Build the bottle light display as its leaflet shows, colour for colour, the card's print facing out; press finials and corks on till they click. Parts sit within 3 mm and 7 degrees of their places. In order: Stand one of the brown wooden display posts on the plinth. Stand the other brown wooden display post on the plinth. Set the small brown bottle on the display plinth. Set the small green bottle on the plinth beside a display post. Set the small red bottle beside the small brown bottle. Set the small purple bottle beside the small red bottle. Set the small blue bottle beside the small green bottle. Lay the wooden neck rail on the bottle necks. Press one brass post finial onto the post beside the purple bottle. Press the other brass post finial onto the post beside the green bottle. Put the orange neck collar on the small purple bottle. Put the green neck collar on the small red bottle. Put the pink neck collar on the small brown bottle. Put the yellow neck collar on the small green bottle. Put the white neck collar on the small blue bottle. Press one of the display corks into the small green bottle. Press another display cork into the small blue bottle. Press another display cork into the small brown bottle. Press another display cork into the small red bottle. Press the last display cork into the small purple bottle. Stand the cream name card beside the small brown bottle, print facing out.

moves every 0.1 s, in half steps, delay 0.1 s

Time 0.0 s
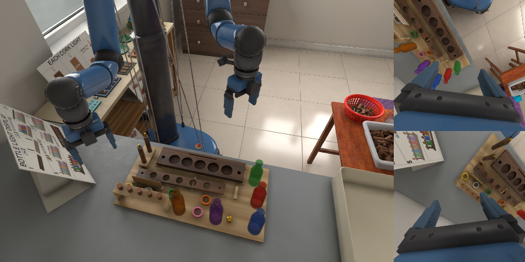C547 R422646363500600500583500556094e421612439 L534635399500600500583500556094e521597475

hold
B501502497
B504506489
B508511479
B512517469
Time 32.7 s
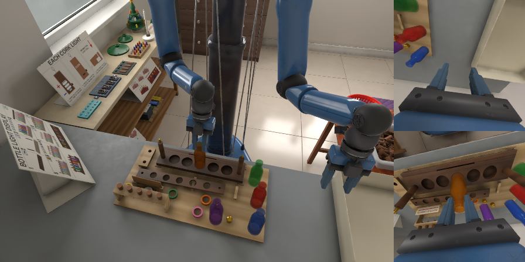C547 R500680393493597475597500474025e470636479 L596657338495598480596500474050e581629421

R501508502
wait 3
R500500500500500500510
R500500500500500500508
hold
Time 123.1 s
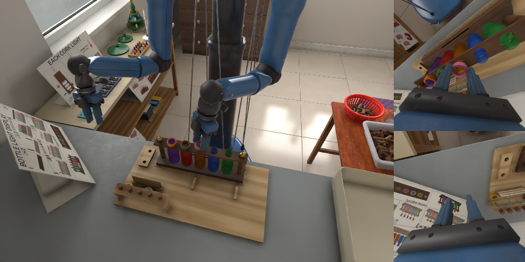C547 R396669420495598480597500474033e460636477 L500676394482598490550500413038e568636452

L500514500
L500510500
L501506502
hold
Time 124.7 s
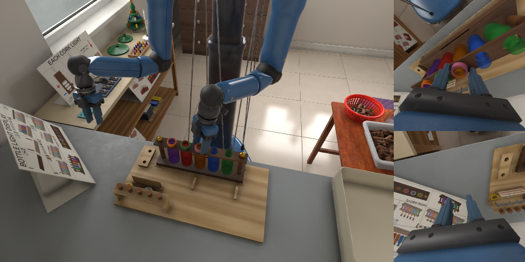C547 R396669419495598480596500474033e460636477 L500678394482598490550500413046e569636452

R530524453496506502500 L535458498500496500500
R538534435496508502500 L558458490500494500500
R544536425495510503500 L580466481500492500500
R546536420492512502500 L594476473500490500500
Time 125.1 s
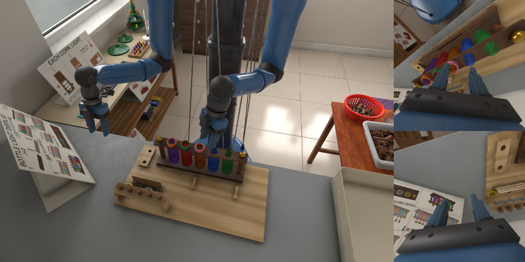C547 R404676406492597478595501468053e462636477 L512669391482598489554500416046e572637455

R548538419492512502500 L601486470502488499500
R546538420495512503500 L602494467501486497500
R547540421495512503500 L604500466499486498500
R547546426494512501500 L604506466499486498500
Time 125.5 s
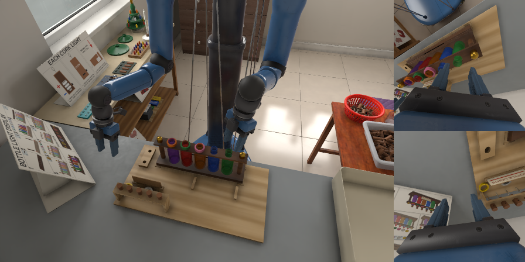C547 R414685388488596475591501459053e461636472 L535667384483598488561501421046e575636461

R549556434496512500500 L604508466499484498500
R548562441497510499500 L602506467499486498500
R542560451497508499500 L597506470499488498500
R537556463498506501500 L589504472499490498500
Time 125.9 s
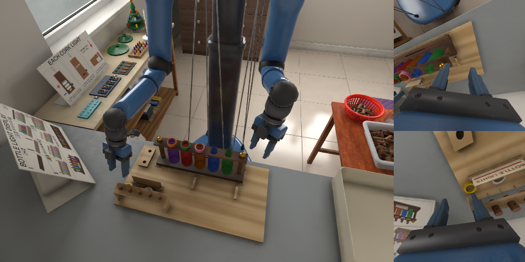C547 R424698375486595474588500452053e461634465 L557668377484598486569501428046e573636461

R527544474498504501500 L568502478501494497500
R517530485 L544500486501496497500
R507518492497502499500 L525500492
R503510496 L513498495499498498500
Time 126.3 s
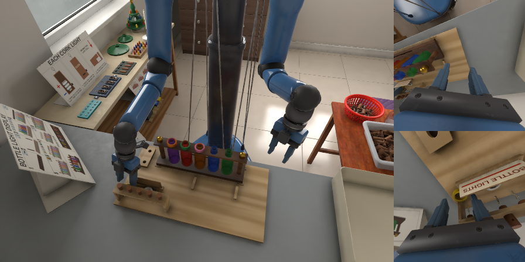C547 R429705371485595473587500450053e461634462 L568669374485598485572500430046e572637458

R502504499 L506498499
hold
hold
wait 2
R500510500
